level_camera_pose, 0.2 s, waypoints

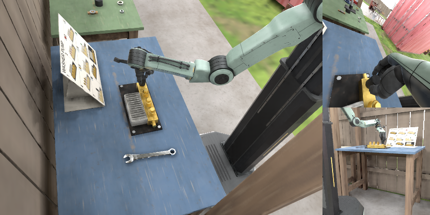R -1 859 822, 0 100 -1, 36 1 93, 31, tips 19 30 149, 31 80 150, 8 80 150, -13 51 68. Base. Camera 1817, 9 80 60, 99 -11 0
R500715455500600499536501593031t500500500i500500500m500500500r500500500 B500500500

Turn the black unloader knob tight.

R500715455500600499502501600038t500496500i500505500m500506500r500499503
